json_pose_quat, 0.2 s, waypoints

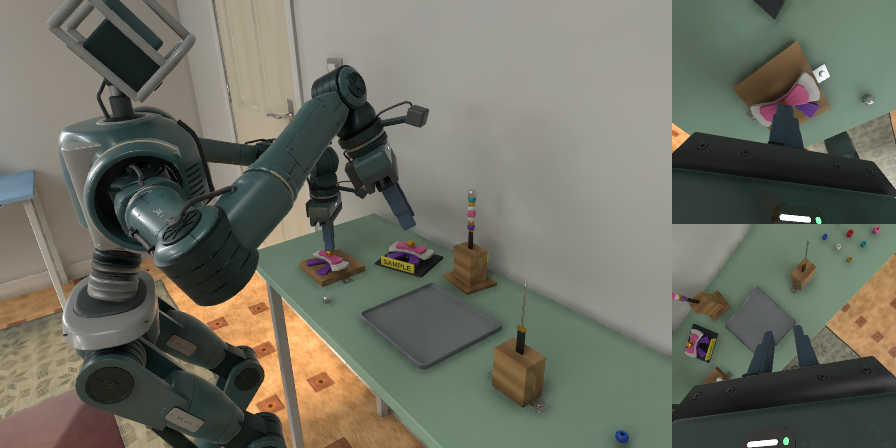R 416 -403 1057, 38 -18 -91, -42 -91 0, 28. L 406 -24 847, 0 1 -100, -58 -81 -1, 0. Base. Camera 110 -996 1337, 28 87 -39, 94 -34 -8
{"right": {"position": [0.416, -0.403, 1.057], "rotation": [0.046, 0.954, -0.212, 0.209], "gripper": 0.028}, "left": {"position": [0.406, -0.024, 0.847], "rotation": [0.005, -0.953, 0.304, 0.002], "gripper": 0.000}, "base": [0.000, 0.000, 0.000]}

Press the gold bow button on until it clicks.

{"right": {"position": [0.417, -0.403, 1.057]}, "left": {"position": [0.406, -0.023, 0.837], "rotation": [0.006, -0.953, 0.304, 0.003]}}
